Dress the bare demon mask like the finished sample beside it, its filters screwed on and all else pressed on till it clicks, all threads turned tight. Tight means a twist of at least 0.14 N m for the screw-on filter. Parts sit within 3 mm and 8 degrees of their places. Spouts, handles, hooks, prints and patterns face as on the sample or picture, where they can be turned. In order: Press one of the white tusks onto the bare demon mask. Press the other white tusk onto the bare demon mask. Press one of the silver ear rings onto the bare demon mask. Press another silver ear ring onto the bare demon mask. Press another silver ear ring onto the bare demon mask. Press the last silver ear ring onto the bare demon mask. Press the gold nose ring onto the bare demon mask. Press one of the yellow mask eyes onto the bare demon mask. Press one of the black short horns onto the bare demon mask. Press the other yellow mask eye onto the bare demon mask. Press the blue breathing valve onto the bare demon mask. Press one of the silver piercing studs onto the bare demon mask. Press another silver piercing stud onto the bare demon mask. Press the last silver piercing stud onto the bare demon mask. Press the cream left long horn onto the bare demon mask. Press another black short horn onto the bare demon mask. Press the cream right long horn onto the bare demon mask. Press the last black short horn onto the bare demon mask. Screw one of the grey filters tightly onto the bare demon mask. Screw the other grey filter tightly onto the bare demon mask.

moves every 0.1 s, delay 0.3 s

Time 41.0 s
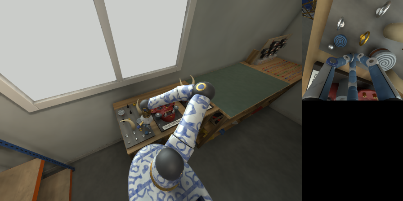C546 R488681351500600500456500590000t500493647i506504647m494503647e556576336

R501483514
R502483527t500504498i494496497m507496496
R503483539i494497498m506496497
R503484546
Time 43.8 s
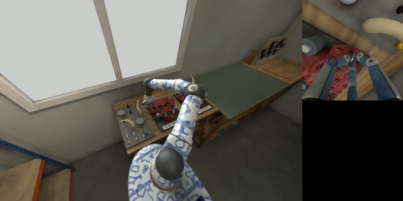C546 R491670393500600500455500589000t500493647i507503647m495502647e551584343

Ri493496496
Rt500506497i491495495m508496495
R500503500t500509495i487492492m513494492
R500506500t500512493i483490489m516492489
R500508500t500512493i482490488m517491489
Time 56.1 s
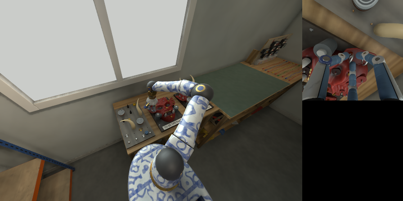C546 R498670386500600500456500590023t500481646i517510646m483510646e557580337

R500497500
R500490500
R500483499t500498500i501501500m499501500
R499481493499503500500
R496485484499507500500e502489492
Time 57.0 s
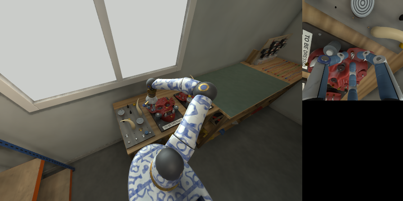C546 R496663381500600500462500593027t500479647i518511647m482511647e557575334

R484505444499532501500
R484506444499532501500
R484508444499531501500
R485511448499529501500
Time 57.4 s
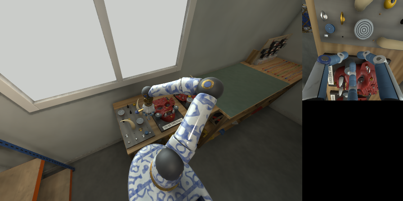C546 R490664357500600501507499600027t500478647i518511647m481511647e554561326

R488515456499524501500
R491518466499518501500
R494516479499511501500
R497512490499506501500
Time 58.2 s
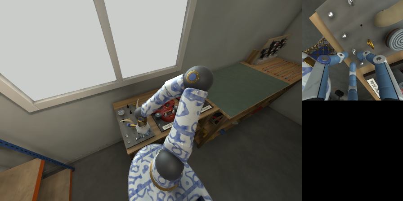C546 R483674330500600500556500583027t500478647i518511647m481511647e537550323

R500501500
R501506501
R501511501
R501514501
R501514500t500503500i498499500m503498500
R500511500t500505500i496497500m505497500
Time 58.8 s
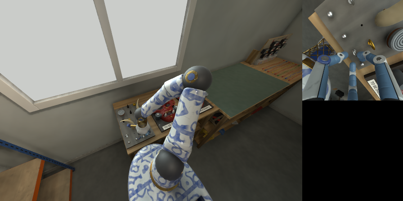C546 R483675330500600500556500583027t500478647i518511647m481511647e536551325

R500507499t500505500
Rt500505500i496497500m505497500
R500500500t500505500i496498500m505497500
Rt500505500i495498500m505497500
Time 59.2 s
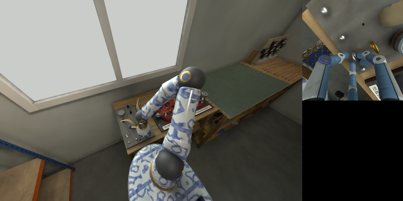C546 R483681330500600500556500583021t500482647i516509647m484509647e534554329

Rt500505500i495498500m505497500
Rt500505500i495497500m505497499
Rt500505500i495497500m505497499
Rt500505500i495497500m505497500
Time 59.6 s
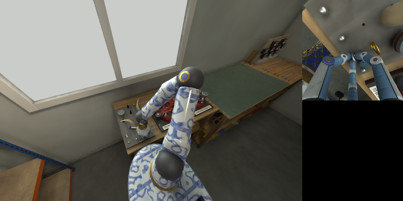C546 R483681330500600500556500583011t500487647i512507647m489506647e534554329

Rt500501499i498499499m501499499
Rt500505498i494496497m506496497
Rt500507497i492495495m508495495
Rt500506498i494496497m506496497
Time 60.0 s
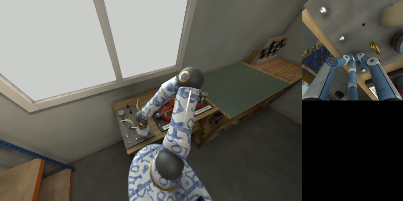C546 R483681330500600500556500583000t500492647i507505647m493504647e534554329

Rt500505498
R500499500
R500492500
R501483501
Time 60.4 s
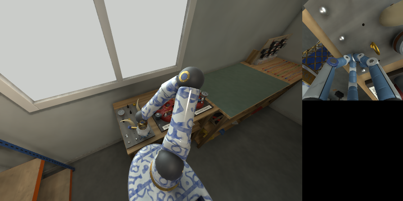C546 R483681330500600500556500583000t500493647i507504647m495504647e534554329

R505472505
R510465512
R518466523e533494473
R525471534i494496496m506496496e535503480
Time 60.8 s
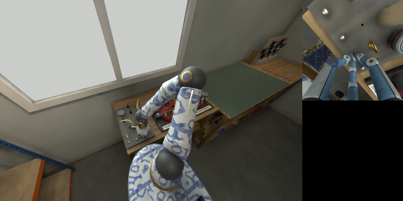C546 R483678330500600500556500583000t500493647i506504647m495504647e535552326

R529479540t500506497i493496496m507495496e532509488
R532485543i493495496e527512494
R532490544500500499500t500507496i492495495m508495495e522514500
R533492545e518515503
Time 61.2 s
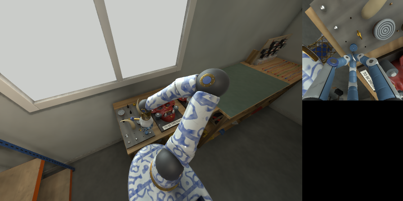C546 R491663341499600500556501583000t500493647i506504647m495504647e551550314

R533494545e516515506
R533495544e514515508
R533496544e512516509
R533496544e509517511
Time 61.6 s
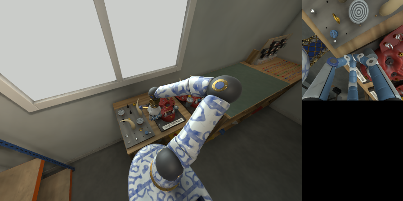C546 R504658360499600499556501583000t500493647i506504647m495504647e560556314

R533495544e507518513
R533495545
R533496544
R533496545
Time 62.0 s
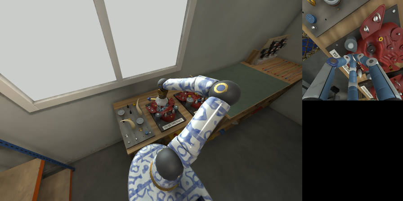C546 R518656378499600499556501583000t500493647i506504647m495504647e564564319

R533498545
R533501545
R532508543
R529514539
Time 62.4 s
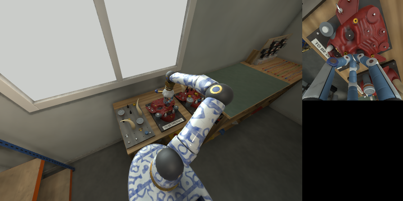C546 R531654397499600499556501583000t500493647i506504647m495504647e565573327

R522520531
R515524521
R508521511
R504515504
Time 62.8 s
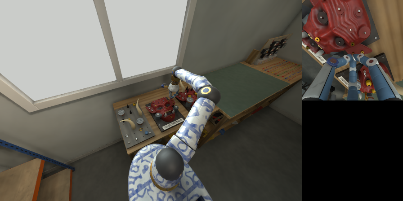C546 R544658414499600499556501583000t500493647i506504647m495504647e562584336

R501507501t500506497i493495496m507495496
Rt500504498i495496497m505496497
hold
hold
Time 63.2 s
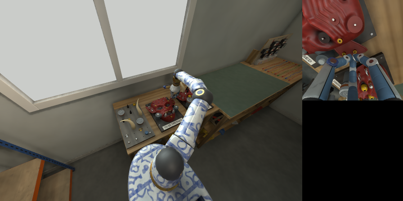C546 R547665418499600500556501583000t500493647i506504647m495504647e561589339

R499501502t500505498
R499503503m506496497
R499503503
R499503502m505496497
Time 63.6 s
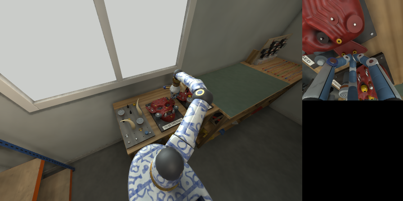C546 R547666418500600500556500583000t500493647i506504647m495504647e561589339

R500504501
R502505501
R503505500
R502504500
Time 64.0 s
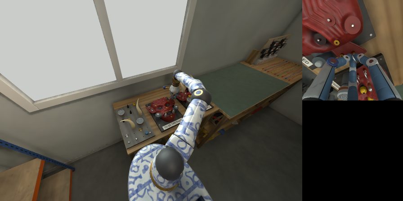C546 R547667419500600500556500583000t500493647i506504647m495504647e560590340

R501503499
R501503499
R501502498500502500500
R500501498500503500500
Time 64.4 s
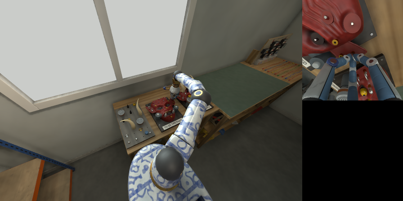C546 R547669419500600500556500583000t500493647i506504647m495504647e561591340

hold
Rm506496496
Ri494496496
hold
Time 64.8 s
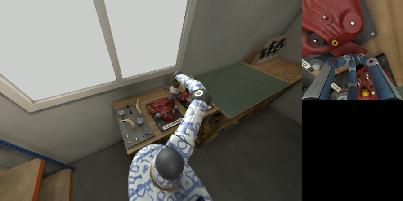C546 R548670419500600500558500581000t500493647i506505647m495503647e561591340

Rt500507496i492495495m507495495
R501503499t500510494i488492492m512493492
R501506499t500513493i485490490m515491490
R501509499t500513493i484489489m516490489
R501512499t500515492i482488488m518489488
R501514499t500516491i480487486m520488486
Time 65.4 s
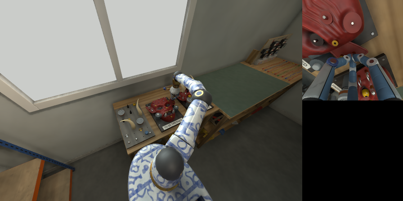C546 R548670419500600501558500581000t500493647i506505647m495503647e561591340

R501516499t500517490i480487485m520488485
R501518499
R501519498
hold
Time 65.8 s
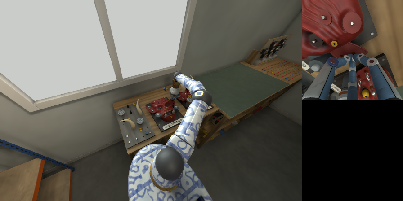C546 R548671420499600502558499581000t500494647i505504646m495503646e562592340

hold
R501512498
R501506498
R501503498
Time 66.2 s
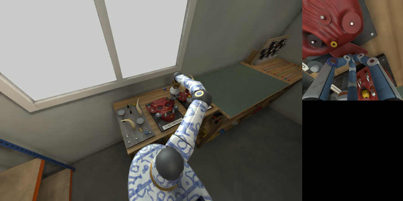C546 R548671420500600502558498581000t500494647i506504645m496502646e562592341

R501500498i480487486
R501500499t500509494i487491491m512493491
R501500499t500496498i501499497m498500497
Rt500487500i510504500m488506500
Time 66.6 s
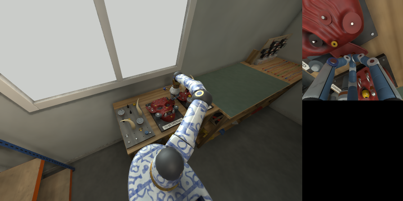C546 R547670419499600501558500581000t500494646i506505646m496503646e562591339

Rt500487501i512505501m488507501
Ri511506502m490506502
Ri505503501
hold
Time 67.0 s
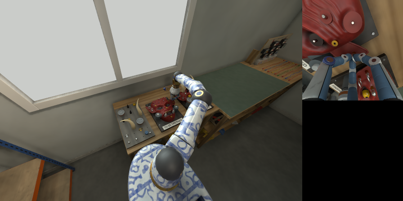C546 R548671419500600500558500581014t500483646i513507646m488507646e561591340

hold
R500499500
R500497500
R500490500
R500483499t500499500i501500500m498501500
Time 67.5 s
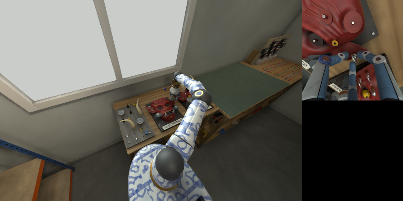C546 R548671419500600500558500581025t500480647i518510647m483510647e561591340

R496481496500499500500
R489483491500498500500
R478486481500495500500
R468489472500492500500
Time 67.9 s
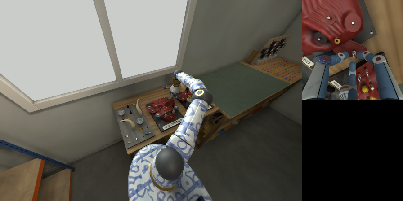C546 R547666418500600500558500582026t500479647i518510647m482510647e561589339

R462492467499490500500
R459494465499490500500
R458495464499489500500
R458495463500488501500
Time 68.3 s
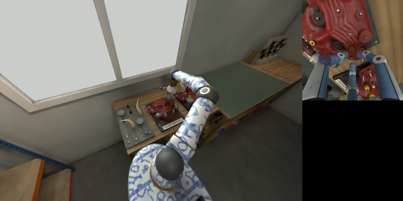C546 R535660407500600501549499587027t500479647i519510647m481511647e563579333

R457496463499487501500
R458496463499487501500e496488494
R457496464499486501500e494489496
R457495463499486501500e492489497
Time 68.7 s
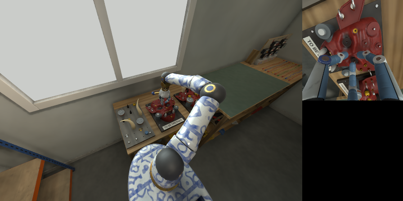C546 R518658392501600501534499594027t500479647i519510647m481511647e562570328

R457495464499486500500e489490500
R458496464500486500500
R458496464499486501500
R458496463499486501500
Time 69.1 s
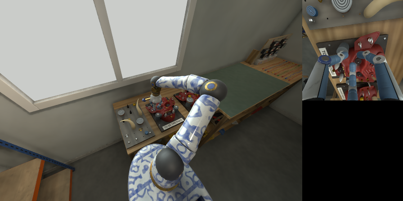C546 R500656376501600501514499599027t500479647i519510647m481511647e558565326

R457496464499486501500
R457496464499486500500e479496509
R457498463499486500500e477498512
R458502463499487501500e474498512
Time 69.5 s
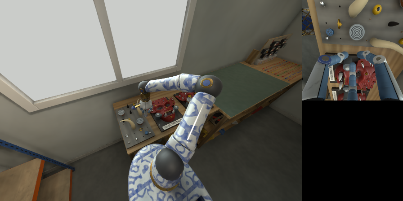C546 R482654361500600501493500600027t500479647i519510647m481511647e550561328

R459506464500488501500e469499514
R459512465500488501500e465503516
R463521469499489501500e463508518
R469529473499490501500e463512518
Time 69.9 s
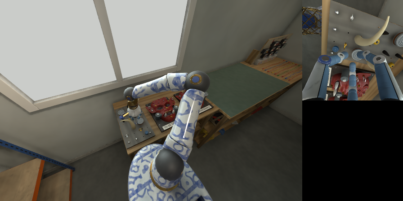C546 R467655347501600500476500597027t500479647i519510647m481511647e542560331

R479532481500492500500e469514517
R488530489500494501500
R495523495500496501500
R499515498
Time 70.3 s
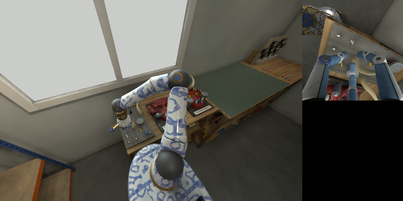C546 R452666334501600500460500592027t500479647i519510647m481511647e522564340

R500507500500499500500
R500502500
hold
R500500500
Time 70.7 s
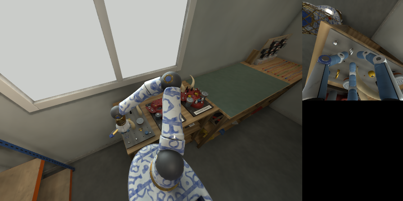C546 R450673332500600500457500590027t500479647i519510647m481511647e519568343

R500501500
R500506501
R500511501
R500513501
R500513500t500504500i497499500m503498500
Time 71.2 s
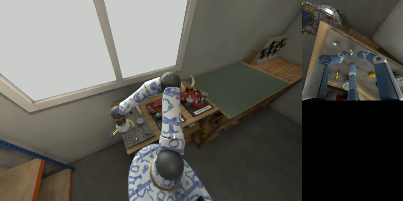C546 R450675332500600500457500590027t500479647i519510647m481511647e518568344

R500510500t500506500i495498500m505497500
R500507500t500506500
Rt500506500i495497500m505497500
Rt500506500i495497500m505497500
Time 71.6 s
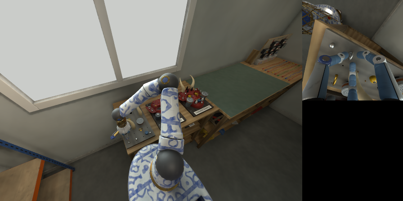C546 R450680332500600500457500590024t500481647i518510647m482510647e516570345

Rt500506500i495497500m505497500
Rt500506500i495497500m505497500
Rt500506500i495497500m505497500
Ri495497499m505497499
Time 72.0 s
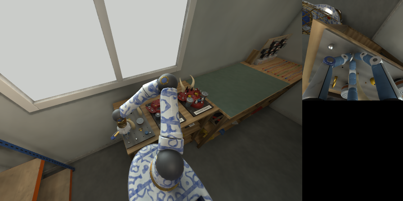C546 R450681333500600500457500590008t500489647i511506647m489506647e516571346

Rt500502499i497498499m503499499
Rt500507497i493495496m507496496
Rt500506497i494496497m506496497
hold
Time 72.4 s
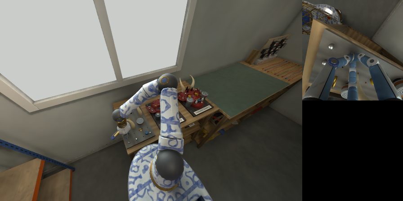C546 R450681333500600500457500590000t500493648i507505648m492505647e516571346

hold
R500492500
R501482501
R507471505
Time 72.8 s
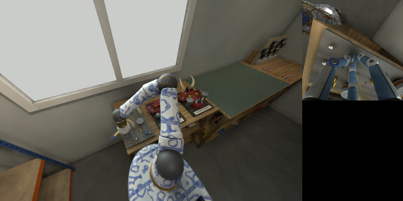C546 R450681333500600500457500590000t500494647i507505647m493505647e516571346

R514464510
R525466519
R534472527i494496496
R541480533t500506497i493496496m506496496e547498485
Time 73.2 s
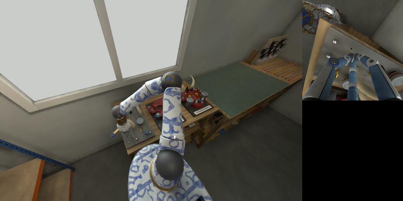C546 R453670335500600500457500590000t500494647i507505647m493505647e523565341

R543486534i493495496m507495496e544503486
R544491535t500507496i492495495m508495495e540505486
R544494535e535506486
R545495535e531507487
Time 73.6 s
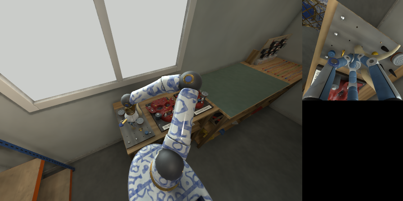C546 R469660347500600500456500590000t500494647i507504647m493505647e542563334

R544496535e528508488
R544496535e524508490
R544496535e521509491
R544496535e519509492
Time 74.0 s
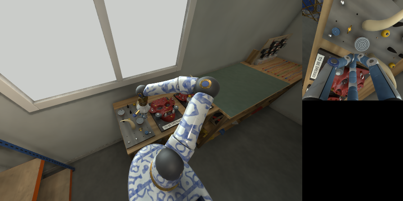C546 R485658360499600500456500590000t500494647i506504647m494504647e553565330

R543496534e516510494
R543495534e513511496
R544495534
R544496535
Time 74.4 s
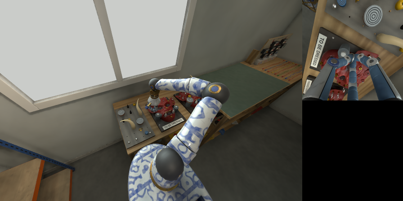C546 R506656377499600500456500590000t500494647i506504647m494504647e565571325

R543496535
R543498535
R544501534
R542506533
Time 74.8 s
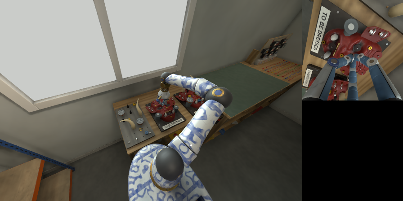C546 R522654390499600500456500590000t500494647i506504647m494504647e568575325

R538512531
R529519525
R520524518
R510521509
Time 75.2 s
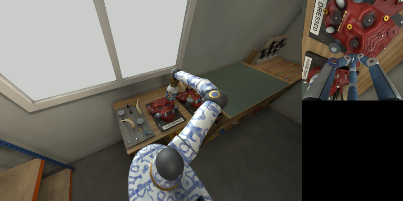C546 R540656404499600500456500590000t500494647i506504647m494504647e569581328

R503514504501499499500
R500507501
R499503500500500499500
hold
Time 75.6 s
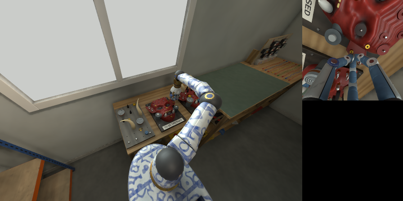C546 R548665411499600500456500590000t500494647i506504647m494504647e569590333

hold
hold
hold
R500501501
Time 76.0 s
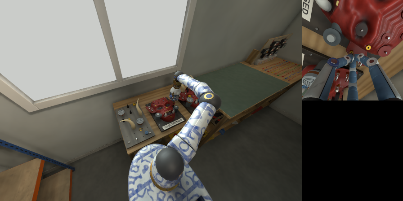C546 R547666411500600500456500590000t500494647i506504647m494504647e569590333

R500503502
R501504502
R501505502
R501505502
R501504502
R501503501
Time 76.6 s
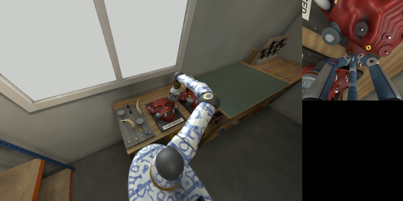C546 R548667412500600500456500590000t500494647i506504647m494504647e568591334

R500503500
R500504500500499500500e499498500
R500503499500498500500e498495500
Re498495500
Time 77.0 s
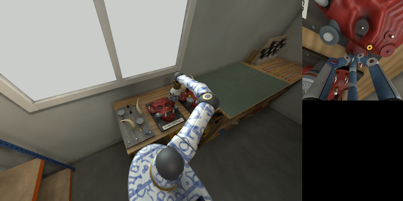C546 R548668412500600500456500590000t500494647i506504647m494505647e568592335

hold
hold
R499497500
R499494500
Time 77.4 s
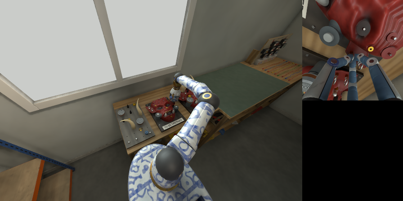C546 R548669412500600500454500589000t500494647i507504647m494503646e568590335

R499492499500501500500
R499493499
R499496499500501500500
hold
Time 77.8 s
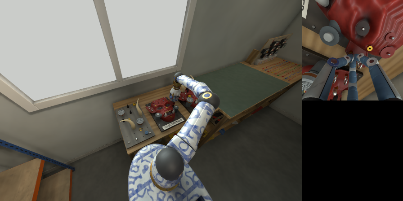C546 R548668412500600500454500589000t500494647i506504647m494504647e567589334

hold
hold
hold
R500501501
